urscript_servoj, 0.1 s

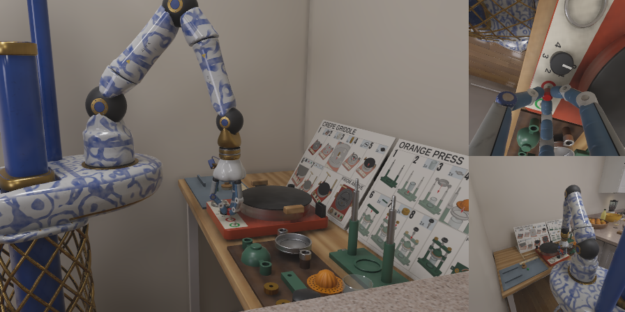R joints 41 34 -8 128 13 19 -28, 295 -265 69, -1 0 -100, 85 -52 -1, 12, tips 0 -13 146, 13 7 146, -11 6 146. Torso joints 576. Base. Camera -349 -1110 462, 60 77 -22, 79 -62 0
servoj([0.7148, 0.5982, -0.1404, 2.2271, 0.2213, 0.3319, -0.4890])
rq_move(234)
set_thumb([0.000, -0.013, 0.146])
set_index([0.013, 0.007, 0.146])
set_middle([-0.011, 0.006, 0.146])
set_torso([0.576])
set_base([0.000, 0.000, 0.0000])

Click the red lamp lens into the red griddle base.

servoj([0.7150, 0.6128, -0.1359, 2.2208, 0.2242, 0.3231, -0.4883])
rq_move(255)
set_thumb([0.000, -0.005, 0.142])
set_index([0.000, 0.000, 0.139])
set_middle([0.001, -0.001, 0.139])
set_base([0.000, 0.000, 0.0001])
